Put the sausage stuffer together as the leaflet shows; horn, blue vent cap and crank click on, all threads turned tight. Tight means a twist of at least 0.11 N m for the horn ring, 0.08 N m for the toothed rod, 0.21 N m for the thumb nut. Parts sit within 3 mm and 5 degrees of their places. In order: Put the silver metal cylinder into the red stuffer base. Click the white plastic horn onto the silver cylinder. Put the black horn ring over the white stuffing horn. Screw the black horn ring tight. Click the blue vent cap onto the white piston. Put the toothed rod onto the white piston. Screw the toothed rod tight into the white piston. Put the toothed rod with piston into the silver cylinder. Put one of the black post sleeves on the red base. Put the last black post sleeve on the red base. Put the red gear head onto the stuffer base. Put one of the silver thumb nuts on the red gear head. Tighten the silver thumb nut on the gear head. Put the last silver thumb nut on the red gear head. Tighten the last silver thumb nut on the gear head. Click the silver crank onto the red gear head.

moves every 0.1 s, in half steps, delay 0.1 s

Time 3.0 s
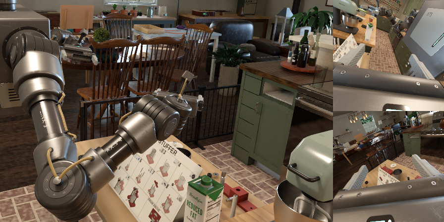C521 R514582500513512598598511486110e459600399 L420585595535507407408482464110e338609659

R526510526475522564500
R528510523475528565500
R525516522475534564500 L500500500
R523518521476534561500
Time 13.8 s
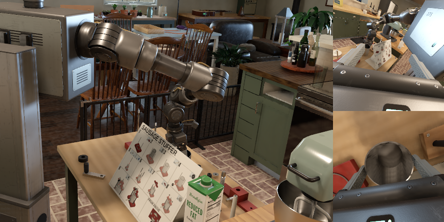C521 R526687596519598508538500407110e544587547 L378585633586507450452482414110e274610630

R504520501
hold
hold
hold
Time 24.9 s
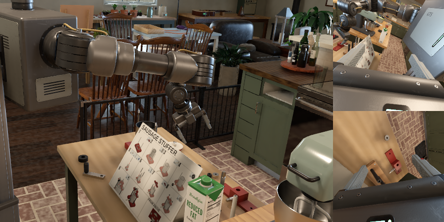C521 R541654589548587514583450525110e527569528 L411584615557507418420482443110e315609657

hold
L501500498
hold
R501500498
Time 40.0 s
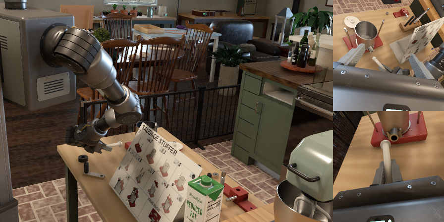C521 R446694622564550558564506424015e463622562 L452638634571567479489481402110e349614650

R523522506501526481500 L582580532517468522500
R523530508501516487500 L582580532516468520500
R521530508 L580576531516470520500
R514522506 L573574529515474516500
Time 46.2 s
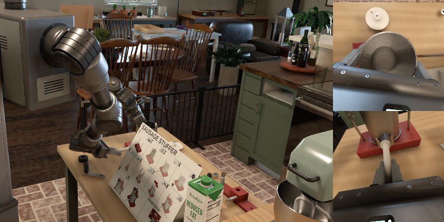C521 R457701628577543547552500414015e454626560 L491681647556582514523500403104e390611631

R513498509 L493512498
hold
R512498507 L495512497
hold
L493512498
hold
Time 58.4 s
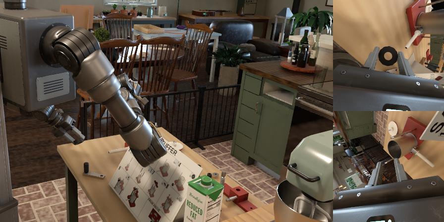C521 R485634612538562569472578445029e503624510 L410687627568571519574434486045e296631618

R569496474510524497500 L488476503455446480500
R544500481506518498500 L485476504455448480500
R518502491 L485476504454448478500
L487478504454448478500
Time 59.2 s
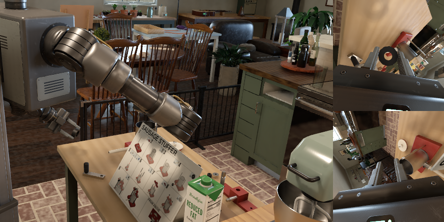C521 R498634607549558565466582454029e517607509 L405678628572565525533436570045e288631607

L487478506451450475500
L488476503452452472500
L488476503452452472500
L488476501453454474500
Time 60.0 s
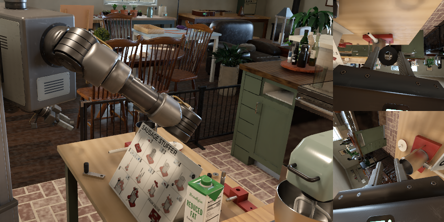C521 R498634607549558565466582454029e517608509 L401670629575558531467492594045e283630599

L496494501490490493500
hold
hold
hold
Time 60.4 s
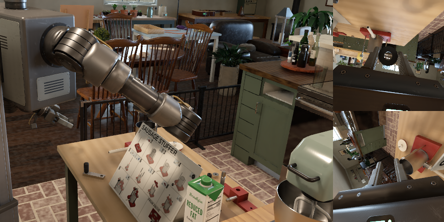C521 R498634607549558565466582454029e517607509 L400669629575557532461500592045e282630598

B504500500
B516500500
B532500500
L506504507498500501500 B546500498
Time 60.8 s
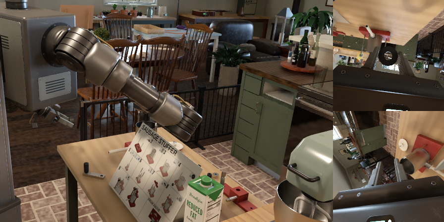C521 R500633612549557566466582454029e521607515 L402668633575557533460499592045e285630602

B553500497
L507504509 B552499498
B544499498
B530499500
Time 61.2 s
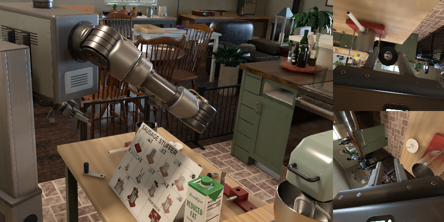C521 R515635631549558565465581453029e533608531 L417669653575558532461500592045e298630620

B514500501
hold
hold
hold
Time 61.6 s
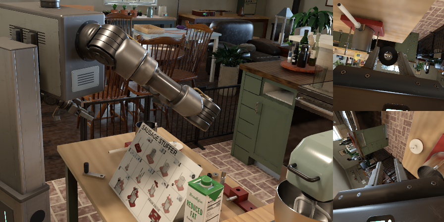C521 R516634632549558566466582454029e535608534 L418669654575557532461500592045e300630623

hold
hold
hold
hold
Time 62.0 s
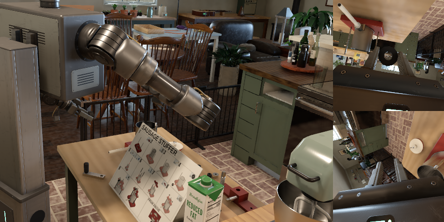C521 R516634633549558566466582454029e535607534 L418669654575557532460500592045e300630622

hold
L506510486491498492500
L514522471479496483500
L526540447463492471500
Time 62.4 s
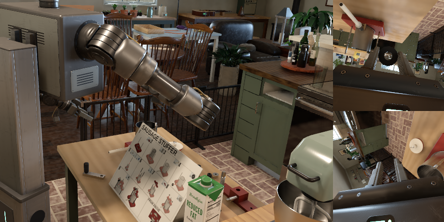C521 R516634632549558566466582454029e535608534 L419671652578556530459507591045e300630621

L531548428450492462500
L536556417440492459500
L536558415435494461500
L538560414433498461500
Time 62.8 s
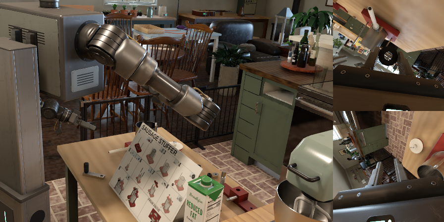C521 R516634632549558566466582454029e535608534 L425681637589543516462549578045e304634613

L534558417432500466500
L534558417430502468500
L534556417430504472500
L539554424435508475500
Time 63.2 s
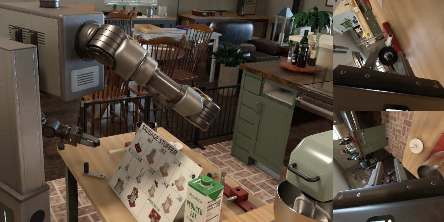C521 R516634632549558566466582454029e535608534 L432692621597526500477585546045e313639608

L544544442444508481500
L542528473466506489500
L537512500484504496500
L522502512
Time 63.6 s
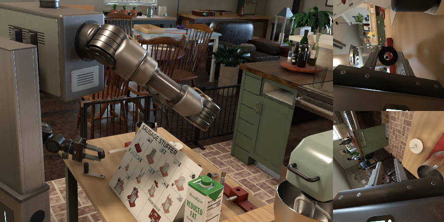C521 R516634632549558566466582454029e535608534 L440698614598516490487596523045e325644608

hold
hold
hold
L500500500
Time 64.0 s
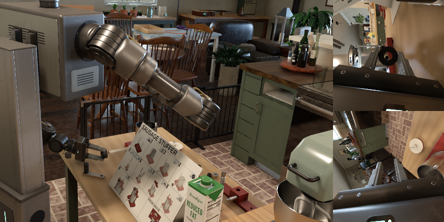C521 R516634632549558566466582454029e535608534 L441698615598516490487597523045e326644609

L502500501
L506500505
L508500506
L509500508
L510500507500498500500
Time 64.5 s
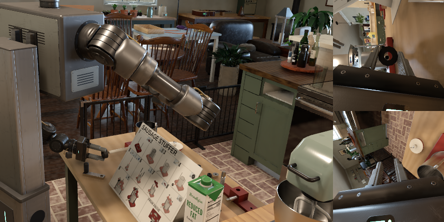C521 R516634632549558566466582454029e535607534 L442698616598516490487596523045e327645610

L510500507
L510500507
L510498507
L510498507
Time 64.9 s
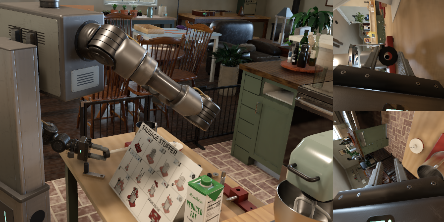C521 R516634632549558566466582454029e535607534 L444698617598516491487596523045e329645610

L509500508
L509502508
L510500505
L510500505
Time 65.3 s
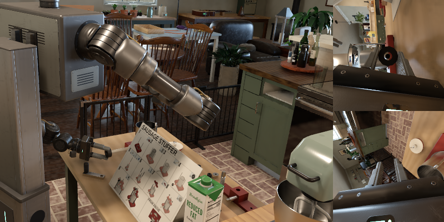C521 R516634632549558566466582454029e535608534 L446698619598516491487597523045e331645611

L510500505
L510500507
L510498505
L507500504
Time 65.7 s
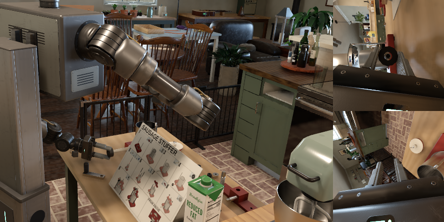C521 R516634632549558566466582454029e535608534 L448698620598516491487596523045e332646612

hold
hold
hold
L512498507
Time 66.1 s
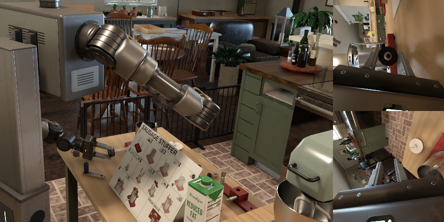C521 R516634632549558566466582454029e535608534 L449698620598516491487596523045e333646612

L525498514
L536498523
L541500526
L543500527
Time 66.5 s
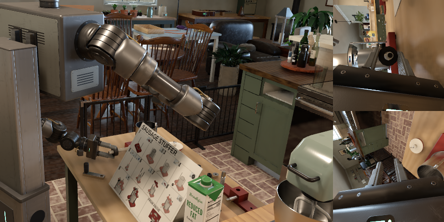C521 R516634632549558566466582454029e535608534 L454698624598516491487597523045e338647615

L545500527
L543500527
L541500526
L538498522
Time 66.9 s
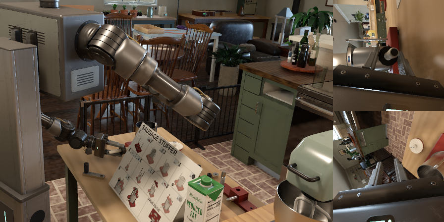C521 R516634632549558566466582454029e535608534 L463698629598516491487597522045e347647618

L530498516
L517500510
hold
hold
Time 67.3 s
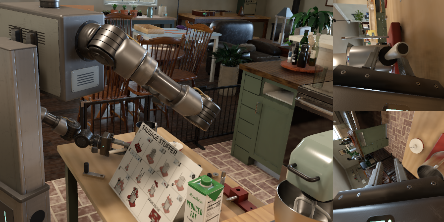C521 R516634632549558566466582454029e535608534 L467698631598516490487596522045e351647620

hold
L501500502
L503500503
L507500504
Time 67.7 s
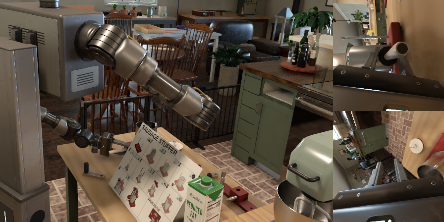C521 R516634632549558566466582454029e535608534 L467698632598516491487596523045e352647620

L507500504
L508500506500502500500
L508498506
hold
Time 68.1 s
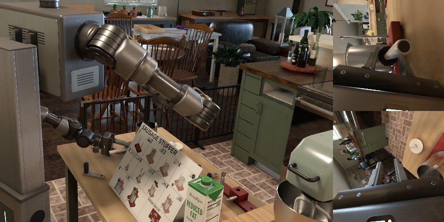C521 R516634632549558566466582454029e535608534 L468698632598516490487596523045e353647622

L500500500
hold
hold
hold
hold
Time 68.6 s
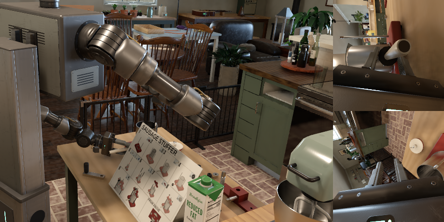C521 R516634632549558566466582454029e535607534 L468698632598516490487597523045e353647622

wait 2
L502498499e496498509
Le493494525
Le492490538
Le494488543
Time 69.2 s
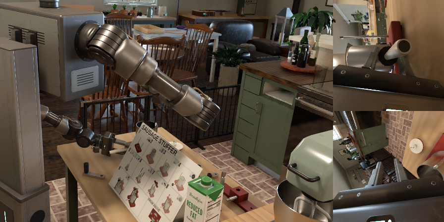C521 R516634632549558566466582454029e535607534 L469698632598516490486596523045e352646625

Le498488544
Le503486545
Le506486544
Le510486543
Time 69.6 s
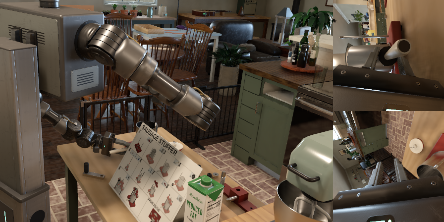C521 R516634632549558566466582454029e536607534 L469698632598516490486596522045e352643633

Le516486541
Le519484538
Le523484537
Le526484534
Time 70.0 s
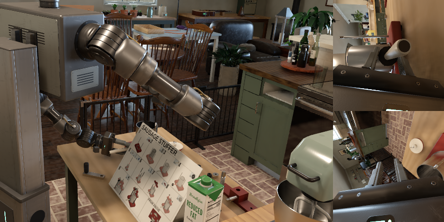C521 R516634632549558566466582454029e535607534 L469698632598516490486596522045e355640641

L500500500502500499500e530484531
L500500500517500508500e521480536
L502502501537498521500
L501504502565498537500
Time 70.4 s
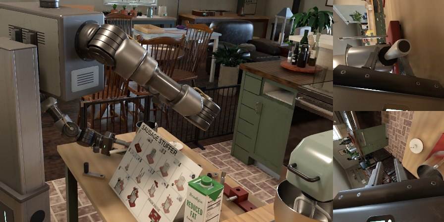C521 R516634632549558566466582454029e536607534 L469699632597523492481593532045e359637648

L499504504590500553500e519468551
L496506507605500561500
L496504507608502565500e563492503
L496502507608502565500e590504472
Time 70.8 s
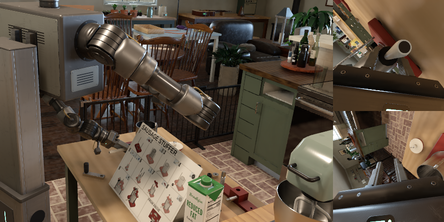C521 R516634632549558566466582454029e536607534 L468700634582555519453544577045e365632654

L496500507609502566500e622504446
L493502506611500566500
L493500506609500566500e660494389
L495496506592500559500e631490391
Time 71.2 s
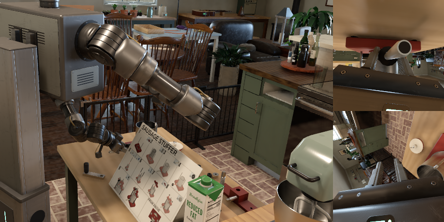C521 R516634632549558566466582454029e536607534 L467700635557556560452463579045e390633640

L499494504572500546500
L501496502543500527500
hold
hold
